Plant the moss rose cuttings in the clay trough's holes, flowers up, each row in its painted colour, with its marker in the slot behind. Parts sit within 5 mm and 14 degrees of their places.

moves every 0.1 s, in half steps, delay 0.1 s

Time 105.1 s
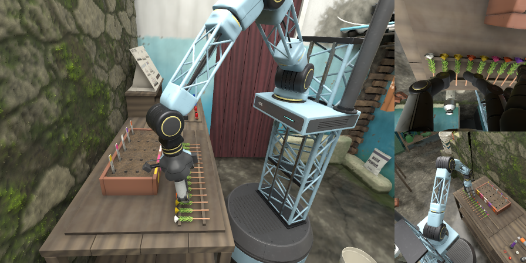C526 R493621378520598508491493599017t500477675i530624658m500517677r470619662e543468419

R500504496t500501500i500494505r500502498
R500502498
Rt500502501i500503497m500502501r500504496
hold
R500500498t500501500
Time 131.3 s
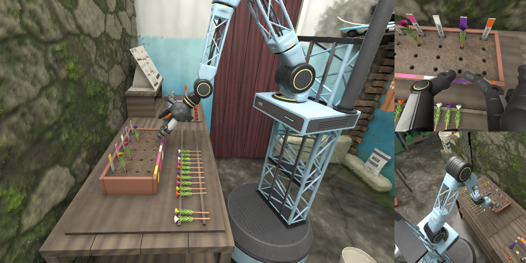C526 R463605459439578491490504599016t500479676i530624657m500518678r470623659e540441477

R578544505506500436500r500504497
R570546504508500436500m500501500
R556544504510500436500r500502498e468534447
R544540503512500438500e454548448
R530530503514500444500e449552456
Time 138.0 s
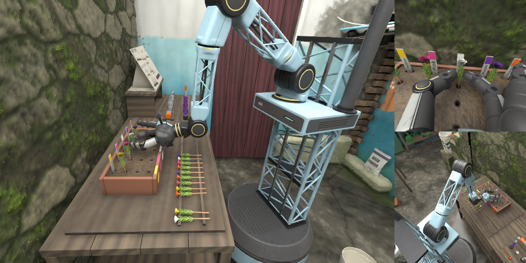C526 R436607438404529495494497600010t500482676i530618663m500515678r470616664e521473443

hold
hold
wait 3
R500498500
hold
hold
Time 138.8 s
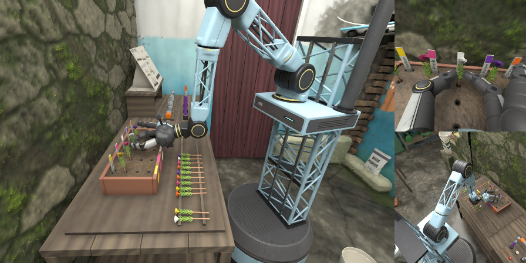C526 R436607438404529495494497600010t500482676i530618663m500515678r470616664e521473443

hold
Rm500498500
Rt500501500i500501500m500499500
Rt500499500i500501500m500501500
hold
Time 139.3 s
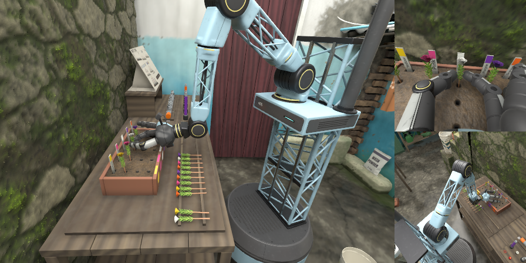C526 R436607438404529495494497600010t500482676i530618663m500515678r470616664e521473443

Rt500498500m500501500
Rt500498500i500499501m500502500
Rt500496500m500504500
Rt500497500i500502499r500502498
Ri500504496m500503500r500505496
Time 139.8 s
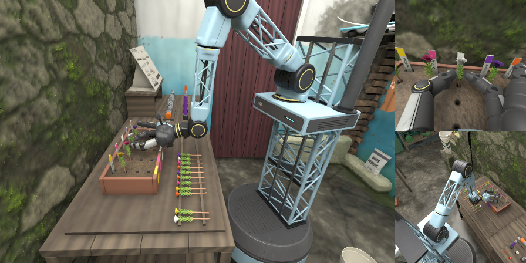C526 R436607438404529495494497600016t500479676i530618663m500518678r470616664e521473443

Ri500505495r500507495
R502500502r500506496
R512496502i500503497r500504497
R526486501498500498500i500503497e516480497
R546470500494498490500i500503497r500501499
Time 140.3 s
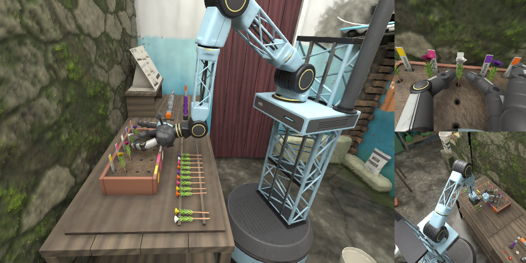C526 R437607438404529495494497600020t500477676i530617663m500520678r470624658e521473443

R558458496491496480500i500505496
R560462488485494467500
R557472476483492457500
R557482466484490451500i500506494m500499500
R564492450488490448500t500502500i500503497m500496499r500500499
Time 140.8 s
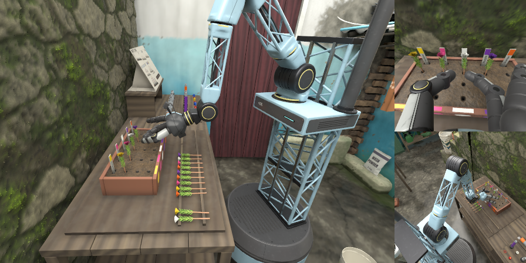C526 R453599434415551486490510599020t500477676i530620661m500521678r470623659e537449456

R570504436490492446500t500501500i500504496m500498500r500502498
R573518420496492444500t500502499i500504496m500497499r500502498
R573528412500492442500t500501500m500501500r500505496
R565532416504494448500m500501500
R555530426505496456500m500501500
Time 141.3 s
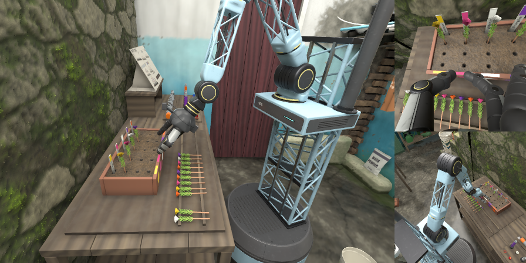C526 R472604416449583479492520598016t500479675i530619662m500518678r470623659e548441456

R548530432507496462500r500501499
R544532433509494462500e517526415
R544536431513494460500e509536414
R542540431517494459500e493546426
R536542437521494457500e474560435
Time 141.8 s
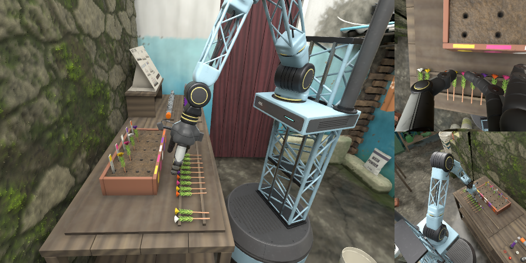C526 R485613398482597485495514599016t500479676i530619662m500519678r470625657e551449435

R530540443526494455500e460572439
R524534453525494457500e454576448
R515526468523494465500e457570461
R507516484517496475500
R502506494
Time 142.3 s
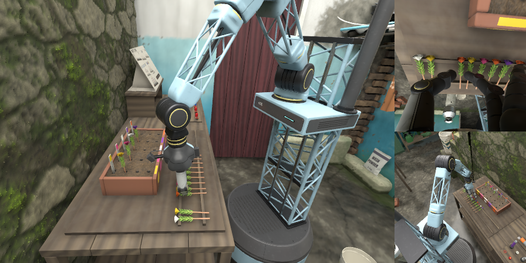C526 R492622386517598507491494599016t500479676i530619662m500519678r470625657e542466422

hold
hold
R500500500
R502506500500496500500
R508512502500486500500
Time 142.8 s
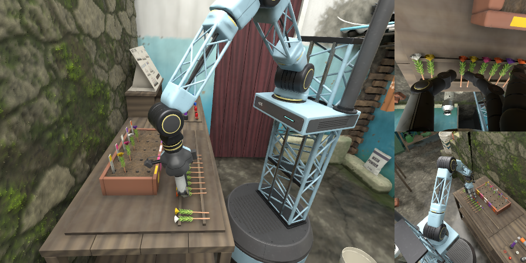C526 R493622386520598509491493599016t500479676i530619662m500519678r470625657e541467422

R510520502498484500500
R506526500498490500500
R502526498
R500520492
R500510492
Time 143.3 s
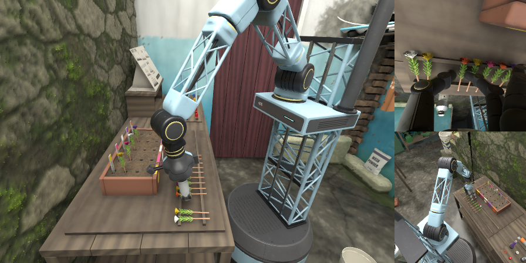C526 R494628386520598510482494598016t500479676i530619662m500519678r470625657e539470420

hold
Rt500500501
R500502500t500504500m500496500
hold
Rt500503500
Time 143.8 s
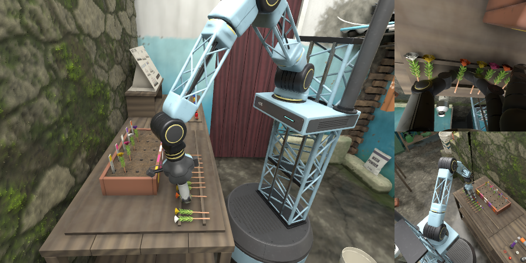C526 R494628385520598509482494598013t500481676i530619662m500517678r470625657e539471420

Rt500501500i500505496m500498499r500499501
Ri500503497r500496503
Rt500502500i500501499m500497499r500496504
Rr500495504
Ri500501499r500495504
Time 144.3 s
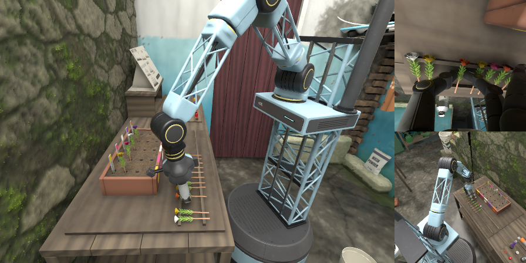C526 R494628385520598509482494598011t500482676i530619662m500517678r470622659e539471420

hold
R500502502502500500500
Rt500502499r500498502
hold
R500488502
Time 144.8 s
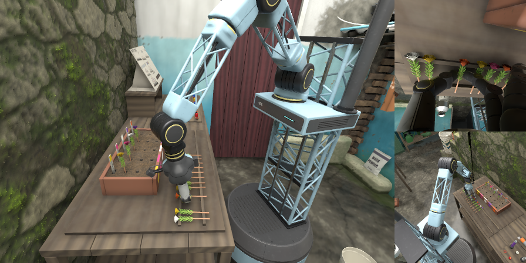C526 R494628385519598510482494598010t500482676i530617664m500516678r470617663e539471420

R498470506i500503498r500501499
R485442524496498506500
R472422545492496514500
R460418571485492526500r500499500
R451430584481490537500
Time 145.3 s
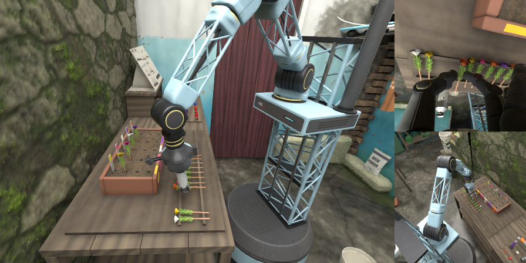C526 R490616391512599506481497598010t500483676i530619662m500516678r470617663e545456430

R443442594481490541500
R439448598483490541500
R437456602487492542500
R437462602489494542500
R438466602491498540500
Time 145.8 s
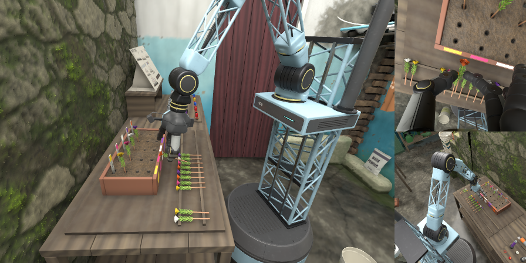C526 R475602413479597491472503596010t500483676i530619662m500516678r470616664e551442448

R437470602493500540500
R434474602493502540500
R434478602493504540500e480496565
R432480606495506542500e474504551
R432484604494508544500e465514539
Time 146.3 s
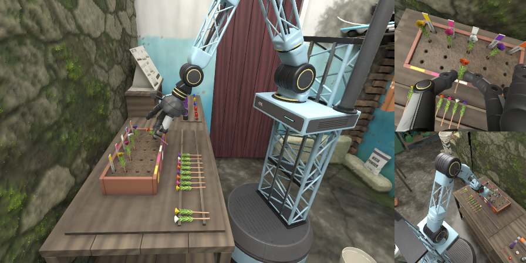C526 R457594440447583484471500596010t500483676i530619662m500516678r470616664e550437468

R435490602494512546500e451528526
R437496598494514550500e435544516
R443502586494516550500e424560503
R452510570494518550500e414574491
R462516557494518544500e414582485
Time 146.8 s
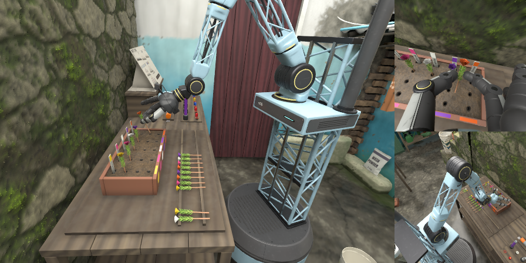C526 R440590466416554488482495598010t500483676i530619662m500516678r470616664e536444475

R475522539497514536500
R485520524499510524500
R494514510500506512500
hold
hold
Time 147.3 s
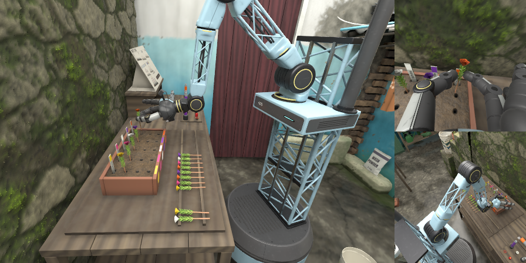C526 R434594476405530496494494600010t500483676i530619662m500516678r470616664e521460473

hold
hold
hold
R498500498
hold
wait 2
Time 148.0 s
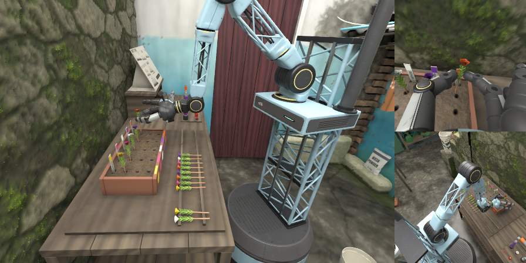C526 R433594476404529496494494600010t500483676i530619662m500516678r470616664e521460472

R502510500510500502500
R502520498518500503500
R502532496516500501500
R502538500508500500500
R504542502
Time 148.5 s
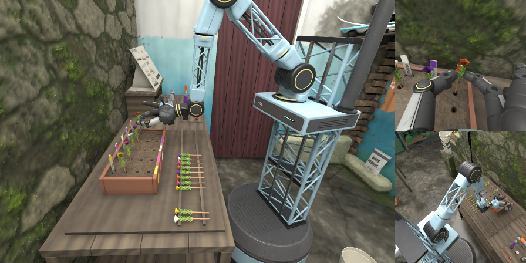C526 R434600475404529499494484599010t500483676i530619662m500516678r470616664e517466468

R502542502
R502530500
R500518500
R502510500
hold
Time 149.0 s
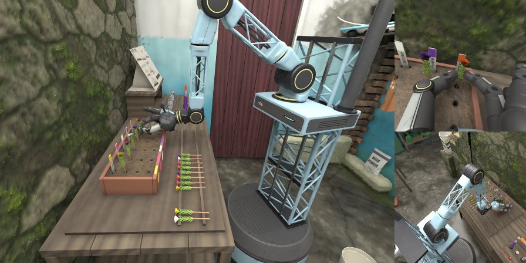C526 R434607475404528499494484599010t500483676i530619662m500516678r470616664e512473467

hold
hold
hold
hold
Rt500501500m500499500
Rt500499500m500501500
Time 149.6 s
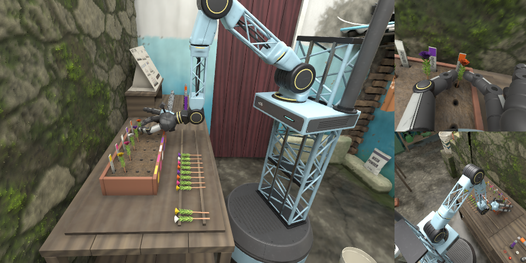C526 R434607475404528499494484599010t500483676i530619662m500516678r470616664e512473467

hold
Rt500498500m500501500
Rm500501500
Rt500497500m500503500
Rt500496500i500501499r500502499
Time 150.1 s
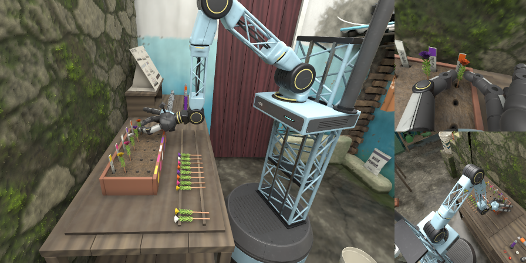C526 R434607475404528499494484599013t500481676i530619662m500518678r470616664e512473467

Ri500503497r500505496
Ri500504496r500507495
Ri500504496m500501500r500506495
R510496500
R522492501i500502498r500501499
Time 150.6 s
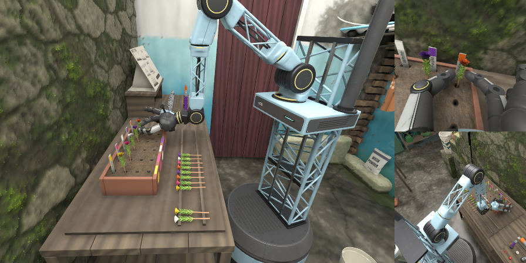C526 R434607475404528499494484599020t500477676i530622659m500520678r470623658e512473467

R538478501498500494500
R546470502494500486500e544440503
R548470498491500472500r500504496e568418492
R546480490489500460500t500501500m500499500r500503497e584406497
R553492484490502452500t500502499i500499501m500497499r500502498e588406515
